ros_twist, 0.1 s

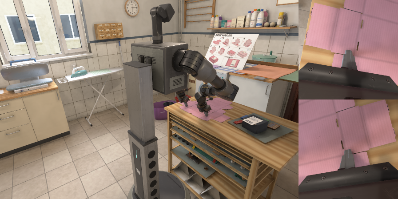R 496 -69 867, 45 -3 -89, -6 -100 0, 0. L 506 175 867, 45 -2 -89, -6 -100 0, 0. Base. Camera -639 -893 1609, 51 76 -40, 82 -58 -6

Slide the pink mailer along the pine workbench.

right_twist: {linear: {x: -0.091, y: -0.005, z: 0.000}, angular: {x: 0.00, y: 0.00, z: 0.00}}
right_gripper: {position: 0.000}
left_twist: {linear: {x: -0.095, y: -0.014, z: 0.000}, angular: {x: 0.00, y: 0.00, z: 0.00}}
left_gripper: {position: 0.000}
cmd_vel: {linear: {x: 0.000, y: 0.000}, angular: {z: 0.00}}
